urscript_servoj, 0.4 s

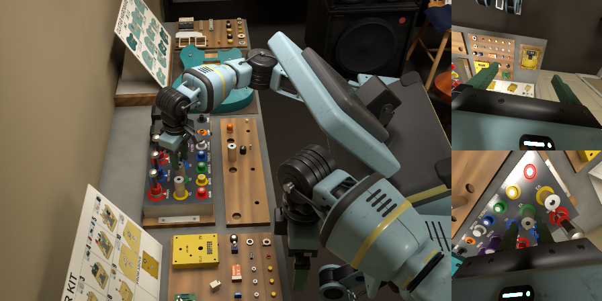R joints 129 31 -91 78 -84 95 -106, 603 -189 130, 0 0 -100, 44 90 0, 37. L joints 34 130 38 117 144 -99 45, 315 296 361, 0 0 -100, 0 100 0, 110. Torso joints 337. Base. Camera 404 811 1081, 5 -74 -67, -100 -5 -2
servoj([2.2592, 0.5340, -1.5804, 1.3641, -1.4705, 1.6507, -1.8558]) # right
rq_move(168) # right
servoj([0.5879, 2.2607, 0.6671, 2.0489, 2.5068, -1.7242, 0.7940]) # left
rq_move(0) # left
set_torso([0.337])
set_base([0.000, 0.000, 0.0000])

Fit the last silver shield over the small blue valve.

servoj([2.2952, 0.7169, -1.5925, 1.5900, -1.4416, 1.6573, -1.8119]) # right
servoj([0.5924, 2.2645, 0.6623, 2.0471, 2.5095, -1.7232, 0.7902]) # left
set_torso([0.336])
set_base([0.000, 0.000, -0.0001])
